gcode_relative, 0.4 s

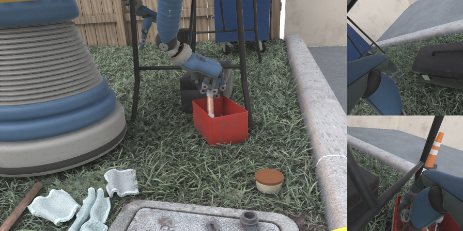R 613 -252 151, 18 24 -95, 86 -51 3, 0, tips 28 71 193, 42 87 198, 10 85 195, -19 70 87. L 654 289 312, 0 0 -100, -100 0 0, 154, tips 26 17 196, 37 -167 198, 7 -168 200, -22 -169 194. Camera -120 -1336 561, 43 83 -35, 87 -48 -8

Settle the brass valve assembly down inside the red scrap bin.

T1 G91 G1 X-4.8 Y-11.3 Z2.6 A6.1 B-2.1 C-1.3 S22.6
T1 M100 (thumb) -3.1 -31.6 9.9
T1 M100 (index) 2.7 22.0 5.0
T1 M100 (middle) 0.9 19.2 6.3
T1 M100 (ring) 0.6 -3.6 14.0
